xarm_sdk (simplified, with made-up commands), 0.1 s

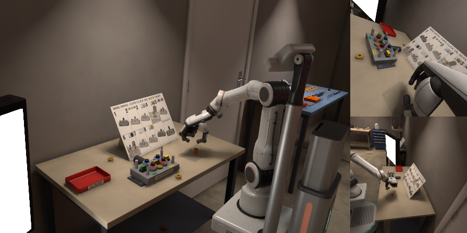R 499 -124 82, 1 1 -100, 86 51 1, 20, tips 24 38 155, 24 96 157, 9 62 105, -14 58 94, -30 56 84. Base. Camera -326 1218 794, 55 -77 -34, -80 -60 6
arm.set_servo_cartesian([498.5, -124.1, 82.3, 179.2, -0.3, 120.5])
arm.set_gripper_position(122)
arm.move_thumb(24.1, 37.9, 154.8)
arm.move_index(24.2, 95.8, 156.5)
arm.move_middle(9.1, 61.8, 105.4)
arm.move_ring(-13.9, 57.5, 93.7)
arm.move_little(-30.2, 55.6, 84.2)
base.move(0.0, 0.0, 0.0)

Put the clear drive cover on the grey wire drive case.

arm.set_servo_cartesian([507.2, -166.5, 55.2, 179.9, 0.3, 120.2])
arm.move_thumb(24.2, 37.3, 154.9)
arm.move_index(24.3, 95.3, 156.5)
arm.move_middle(9.1, 61.9, 105.6)
arm.move_ring(-14.0, 57.6, 93.3)
arm.move_little(-29.8, 55.7, 83.6)
